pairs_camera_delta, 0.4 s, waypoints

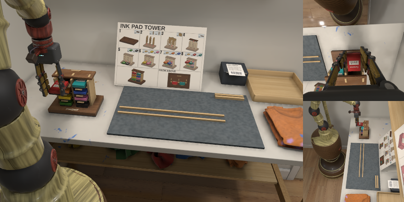R -362 -42 941, -2 82 58, -99 -8 7, 48. Base. Camera 662, 3 -81 -58

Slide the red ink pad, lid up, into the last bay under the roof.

position x=+5 y=-22 z=+37 grip=-10
